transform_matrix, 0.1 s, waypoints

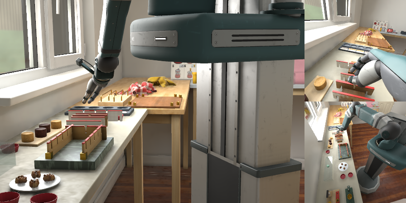R 60 -747 124, 42 -40 -81, -62 -78 6, 11, tips 15 34 125, 21 60 125, 4 60 125. Base. Camera 464 743 356, -41 -90 -16, -91 42 -1
matrix: 0.660 -0.622 0.422 0.060 -0.478 -0.781 -0.402 -0.747 0.579 0.064 -0.813 0.124; gripper: 0.011; thumb: 0.015 0.034 0.125; index: 0.021 0.060 0.125; middle: 0.004 0.060 0.125
base: 0.000 0.000 0.000

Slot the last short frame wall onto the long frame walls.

matrix: 0.660 -0.623 0.420 0.060 -0.479 -0.780 -0.403 -0.747 0.578 0.065 -0.813 0.124; index: 0.021 0.059 0.125
base: -0.038 -0.001 0.042
